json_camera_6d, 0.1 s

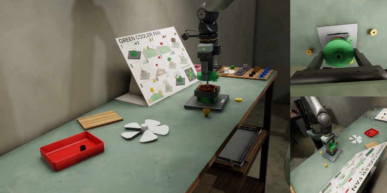R 238 -85 1074, 7 94 32, 43 -32 84, 81. Base. Camera 404, -7 -94 -33
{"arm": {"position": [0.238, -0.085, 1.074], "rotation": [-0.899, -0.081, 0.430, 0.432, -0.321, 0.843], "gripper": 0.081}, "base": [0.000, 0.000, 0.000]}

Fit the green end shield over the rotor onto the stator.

{"arm": {"position": [0.238, -0.083, 1.075], "rotation": [-0.899, -0.082, 0.429, 0.432, -0.321, 0.843], "gripper": 0.071}, "base": [0.000, 0.000, 0.000]}
